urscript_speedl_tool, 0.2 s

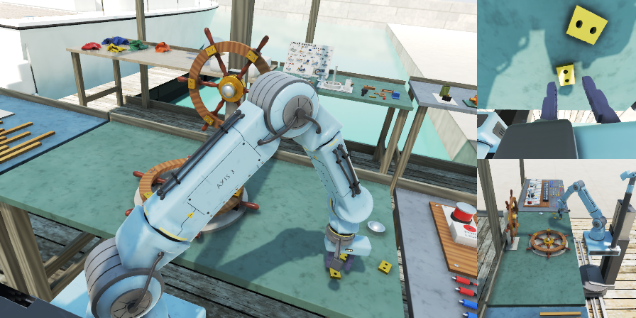R 289 614 600, 0 100 0, 99 0 -11, 37. Base. Camera 651, 4 48 88, 100 -8 0

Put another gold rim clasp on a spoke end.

speedl(in_tool([0.003, 0.002, 0.020, 0.00, 0.00, 0.00]), a=5)
rq_move(124)
set_base([0.000, 0.000, 0.00])
